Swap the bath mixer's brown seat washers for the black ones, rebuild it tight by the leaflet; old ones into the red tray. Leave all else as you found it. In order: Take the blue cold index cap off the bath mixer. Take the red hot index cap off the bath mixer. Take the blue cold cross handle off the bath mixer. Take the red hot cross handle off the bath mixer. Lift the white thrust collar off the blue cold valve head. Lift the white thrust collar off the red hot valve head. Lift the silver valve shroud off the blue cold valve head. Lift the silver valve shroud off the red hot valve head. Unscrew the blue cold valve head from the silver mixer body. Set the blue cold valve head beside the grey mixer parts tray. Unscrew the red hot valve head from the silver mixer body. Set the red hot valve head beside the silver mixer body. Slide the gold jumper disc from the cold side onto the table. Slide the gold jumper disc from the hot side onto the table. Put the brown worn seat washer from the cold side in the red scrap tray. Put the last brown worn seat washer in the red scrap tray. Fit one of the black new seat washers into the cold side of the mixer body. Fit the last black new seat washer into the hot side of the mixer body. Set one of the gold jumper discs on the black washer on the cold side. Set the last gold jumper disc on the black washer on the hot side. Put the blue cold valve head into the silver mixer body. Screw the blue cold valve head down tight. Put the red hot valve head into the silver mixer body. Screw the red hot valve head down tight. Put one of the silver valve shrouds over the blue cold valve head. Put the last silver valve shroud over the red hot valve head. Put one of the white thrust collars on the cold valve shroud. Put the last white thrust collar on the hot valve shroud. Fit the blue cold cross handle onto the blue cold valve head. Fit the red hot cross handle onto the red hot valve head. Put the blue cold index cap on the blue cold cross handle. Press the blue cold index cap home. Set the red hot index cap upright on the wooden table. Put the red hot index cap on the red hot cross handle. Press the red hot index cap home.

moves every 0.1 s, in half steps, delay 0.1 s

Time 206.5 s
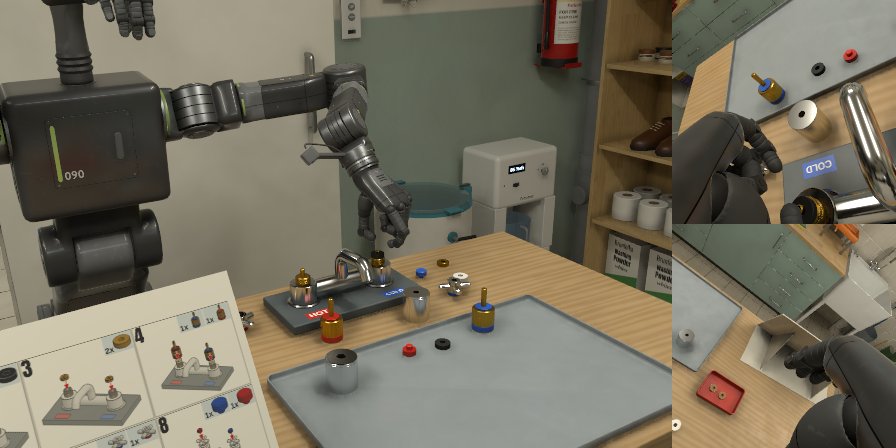C520 R429516500500600500546500411096t515488623i521606624m504606625r487607622l472604602e350508508 L517614532500600500429500570018t518476607i517430608m506456570r490459562l479461556e502559630

L531510405500474500500t499500500r500500502l500500502e506472389
L532520404500474500500r500500502e499480382
L533520402498472499500m500500501r500500502l501500502
L533520402499472497500
L532522404499472497500r500501501l500500501
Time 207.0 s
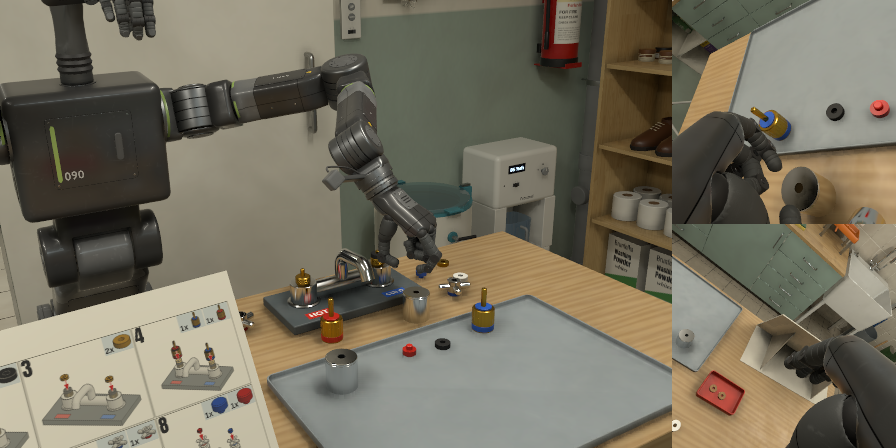C520 R429516499500600500546500411096t515488623i521606624m504606625r487607622l472604602e350507508 L526618508500600500414500552019t517477606i517430608m506456574r490459565l479461559e503552602

L534524405498472499500r500501501
L532526411498474499500e455524382
L527528422498478499500
L517526449499486497500
L509524475499492497500
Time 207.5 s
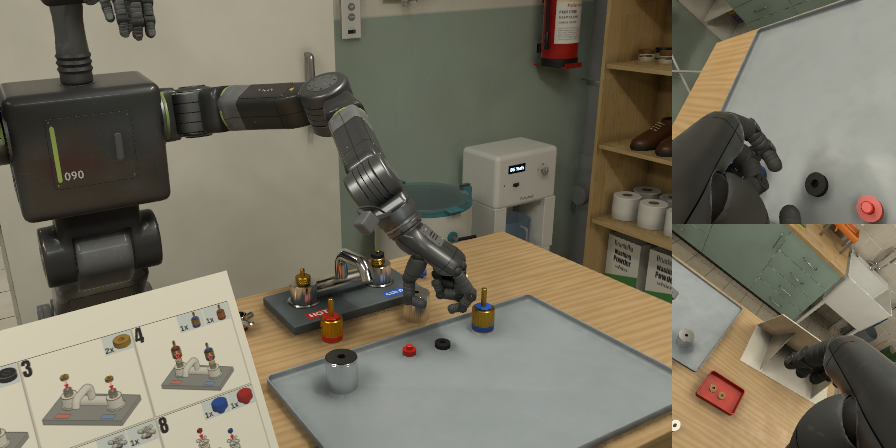C520 R429516499500600500546500411096t515488623i521606624m504606625r487607622l472604602e350507508 L534625485499600500405499532019t517477606i517430608m506456574r490460566l478461560e494558571

L503514492
hold
hold
hold
hold
